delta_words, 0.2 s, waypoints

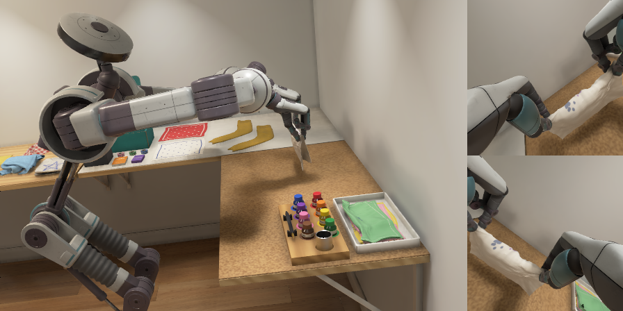R 179 574 1689, 12 99 1, 99 -12 11, 0, tips 22 49 154, 24 68 156, 9 56 78. L 176 574 1893, 12 99 0, -99 12 7, 0, tips 22 -43 153, 25 -63 155, 9 -56 78. Base. Camera 759, -4 34 94, 99 13 0

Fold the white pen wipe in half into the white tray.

R right 28 up 3 near 26 tipright 1t501511497i503486495m500500500 L right 28 up 2 near 26 tipright 1t501492498i502510496m500500501 B500500500
